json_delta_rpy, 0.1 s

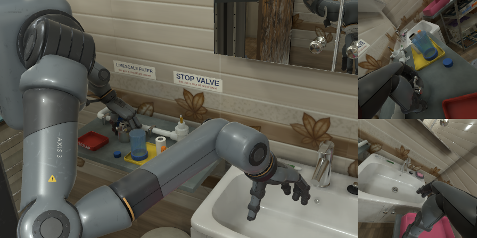R 389 -425 215, 0 1 -100, 100 0 0, 96, tips 17 -13 122, 29 106 123, 6 107 125, -18 107 121. L 421 338 26, 1 1 -100, -58 82 0, 52, tips 16 -11 124, 27 -80 125, 6 -79 125, -14 -43 56. Base. Camera -158 -917 819, 48 74 -48, 82 -57 -5

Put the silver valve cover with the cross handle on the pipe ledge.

{"left": {"position": {"x": -0.2, "y": -0.2, "z": 1.9}, "grip": 0.68, "thumb": {"thumb_x": 0.0, "thumb_y": 4.4, "thumb_z": 0.0}, "index": {"index_x": 1.1, "index_y": -5.6, "index_z": 0.0}, "middle": {"middle_x": 0.0, "middle_y": -6.6, "middle_z": 0.0}, "ring": {"ring_x": -0.1, "ring_y": 2.0, "ring_z": 4.1}}}
